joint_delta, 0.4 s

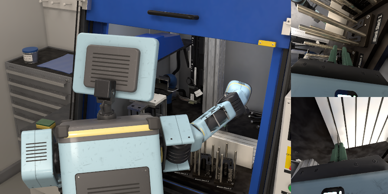R joints -46 123 40 45 -44 72 -73, 556 -608 80, 18 20 -96, -75 66 0, 2. L joints 63 -8 -85 106 -12 -59 -28, 340 -279 71, 56 -79 -27, -27 13 -95, 16. Torso joints 445. Base. Camera -1259 38 1083, 91 -12 -41, -14 -99 -2

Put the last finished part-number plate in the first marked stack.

R602510537498464605499498 L522465523553539413468503 B500500500
